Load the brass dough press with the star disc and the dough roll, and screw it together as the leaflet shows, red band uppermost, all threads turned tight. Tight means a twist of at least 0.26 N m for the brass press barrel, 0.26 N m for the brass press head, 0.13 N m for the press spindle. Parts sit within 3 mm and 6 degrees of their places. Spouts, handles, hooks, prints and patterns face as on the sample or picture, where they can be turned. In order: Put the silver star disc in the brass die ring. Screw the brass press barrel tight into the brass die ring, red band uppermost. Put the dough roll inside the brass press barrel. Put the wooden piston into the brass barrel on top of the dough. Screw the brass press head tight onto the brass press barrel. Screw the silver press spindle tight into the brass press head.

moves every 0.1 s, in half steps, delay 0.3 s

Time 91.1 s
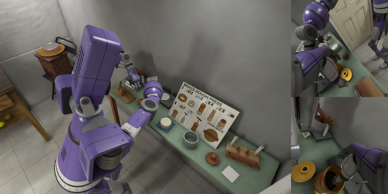C545 R513721484499600499528501596076t514501624i524592626m506592625r490540566e501660387 L477704482500600500438500579075t515498624i524408625m507409625r490460566e397648478

R498488500
R500472500
R500458498t500499500e522474495
R497452492e531470490
R499452482
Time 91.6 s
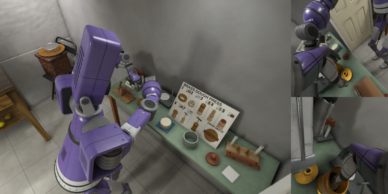C545 R511720484499600500528501596075t515502624i524592626m506592625r490540566e502660387 L477704482500600500438500579075t515498624i524408625m507409625r490460566e397648478

R493462462
R490472447
R490484447
R491490459 L500500500
R495494478
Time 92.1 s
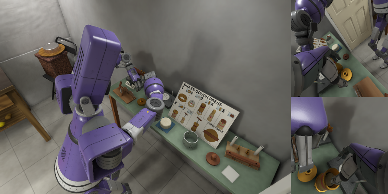C545 R510709479500600500528500596076t515501624i524592626m506592625r490540566e515654380 L477704482500600500438500579075t515498624i524408625m507409625r490460566e397648478

hold
R500500500
hold
R502502498500502502500t500498500i500503500m500503500 Lt500496500i500503500m500503500
R505502492505510512500t500495500i500506500m500506500 Lt500490500i500509500m500508500
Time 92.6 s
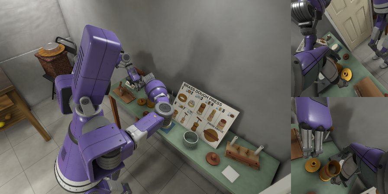C545 R508707472500600500528500596076t515501624i524592626m506592625r490540566e520654375 L477704482500600500438500579075t515498624i524408625m507409625r490460566e397648478

R513502483507520522500 Lt500487500i500513500m500512500
R520504471510524527500 Lt500487500i500512500m500512500
R526506462512526529500 Lt500498500i500503500m500504500
R527510456514526529500e542528433 Lt500493500i500503500m499503499r500500499
R529510454516526527500 L502502498t499500500i500502500m500502500r500500501
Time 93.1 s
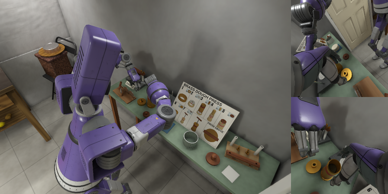C545 R510707469487599505539500592087t515496624i524598625m506598625r490540566e524657370 L477704482500600500438500579050t515486624i524421625m507420625r490460566e397648478

R529510452516524527500 L507510487t500497500i500505500m500505500
R527508452518524527500 L516522475t500497500i500504500r500500501
R527512452518524525500 L527540456t501490499i500504500m500504499r500500499
R525512454520524525500 L538554441t500499500i500501500m500501500r500500499
R527514452522526525500 L545562431t500496500i500503500m500503500
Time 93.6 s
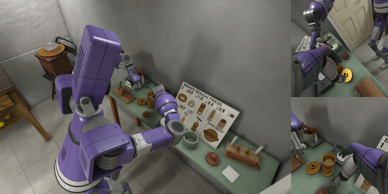C545 R517709458467591524559500581087t515496624i524598625m506598625r490540566e532666352 L478706479500600500438500579041t515482624i524426625m507426625r490460567e398648478

R525514452522526523500 L545562431t499503501i500499500m500500501e538522501
R523518454521524521500 L545562431i500499500e542522501
R523522456523524520500 L545562431t500502500i500499500e546526499
R518532463525524520500 L544562433
R512534471525526518500 L540556437
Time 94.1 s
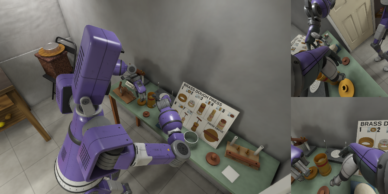C545 R523712447458577548575500566087t515496624i524598625m506598625r490540566e533678332 L489721463500600500438500579036t515479625i524427625m506428626r490460566e407654478

R505536482527526518500 L531544450
R501526492527524514500 L520528469
R498516498517516509500 L509514485
hold
hold
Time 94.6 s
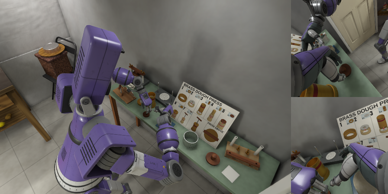C545 R526719441460556573588500548087t515496624i524598625m506598625r490540566e522694319 L498734449500600500438500579037t515479624i524427625m506427626r490460566e417661477

hold
L500502500
L500506502
L500512502
L498516502
L498514500
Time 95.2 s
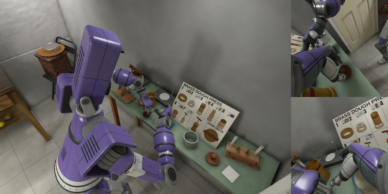C545 R526719441462553576589500545087t515496624i524598625m506598625r490540566e520697319 L498735449500600500438500579037t515479624i524427625m506427626r490460566e418662477

L500510500
L500506500
hold
hold
hold
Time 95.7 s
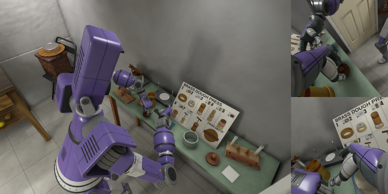C545 R526719441462553575589500545087t515496624i524598625m506598625r490540566e520697319 L498738449500600500438500579037t515479624i524427625m506427626r490460566e418663476

Lt500495500i500505500m500506500
hold
Lt500495500i500505500m500506500
Lt500496500i500505500m500506500
Lt500496500i500505500m500506500
Lt500496500i500505500m500506500
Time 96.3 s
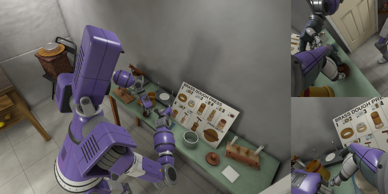C545 R526719441462553575589500545087t515496624i524598625m506598625r490540566e520697319 L498738449500600500438500579027t515475624i524432625m506433626r490460566e418663476

Lt500496500i500505500m500506500
Lt500496500i500505500m500506500
Lt500496500i500505500m500506499
Lt499500500i500505500m500502499
Li500505500
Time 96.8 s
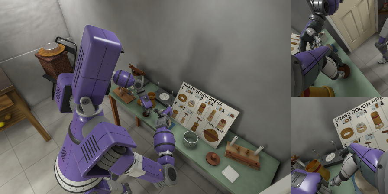C545 R526719441462553575589500545087t515496624i524598625m506598625r490540566e520697319 L498738449500600500438500579013t515469624i524440625m507442626r490460566e418663476

Li500506500
Lt500494499i500501499m500503499
Lt501489497i499502498m499504498r500500499
Lt501488497m499504498r500500497
Lt501490497
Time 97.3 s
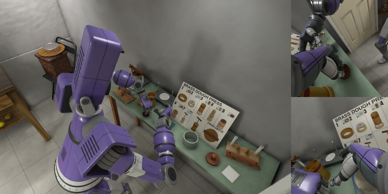C545 R526719441462553575589500545087t515496624i524598625m506598625r490540566e520697319 L498738449500600500438500579011t515470625i524445626m507444625r490460566e418663476

L500496500i499504499m500505498r500500497
L500490500t501492498r500500497
L500480500i499505498
L500470500t501491498r500500497
L500466500r500499497
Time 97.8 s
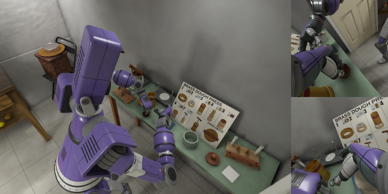C545 R526719441462553575589500545087t515496624i524598625m506598625r490540566e520697319 L498737449500600500438500579009t515468624i524443626m506444625r490460562e418663476

L500472500i499504499
L500484498t500490497r500499498
L500494500m500505498r500499498
Li499505498e502492502
Lt501490497r500499499
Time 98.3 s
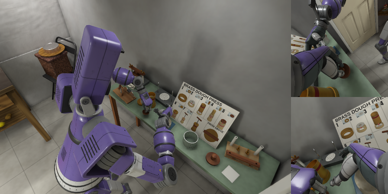C545 R526719441462553575589500545087t515496624i524598625m506598625r490540566e520697319 L498731449500600500438500579009t515468624i524444625m506444625r490459558e416660477

Lt501489497
hold
R494504506500504500500 L498490498m499506498
R485510517500512500500e471526520 L492474495502500500500m499506497
R472520532500520500500e448542538 L478450494t501488496
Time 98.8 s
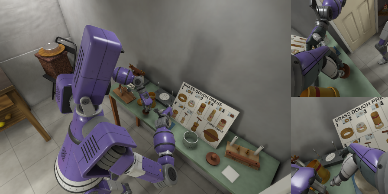C545 R526719441462553575589500545087t515496624i524598625m506598625r490540566e520697319 L498731449500600500438500579009t515468624i524444625m507444625r490457556e417659478

R457530549500522500500 L460428497504500500500
R450536560500522500500 L465416516
R448540564500522500500 L491416543502500500500
R456534555500524500500 L523426567502500500500
R467526540500524500500e425522553 L547440579504500502500
